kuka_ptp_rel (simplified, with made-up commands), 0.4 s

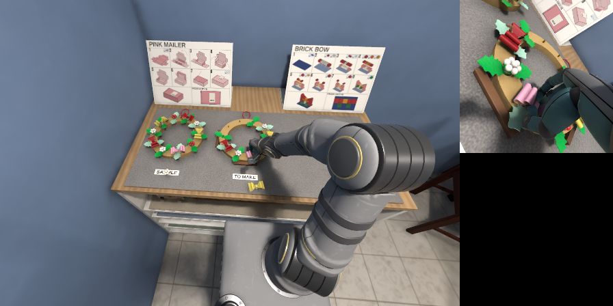R joints 20 15 29 132 -46 -2 32, 449 87 885, 0 0 -100, 94 34 0, 3, tips 15 27 90, 16 48 91, 6 38 53. Torso joints 541. Base. Camera 12 162 1503, 58 3 -81, 6 -100 0

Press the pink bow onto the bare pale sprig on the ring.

PTP_REL {A1 0.37, A2 0.01, A3 0.31, A4 0.01, A5 -0.25, A6 0.03, A7 0.16}
GRIP(7.2)
SET_thumb({thumb_x -0.4, thumb_y -11.8, thumb_z 3.8})
SET_index({index_x -1.6, index_y 10.6, index_z 4.1})
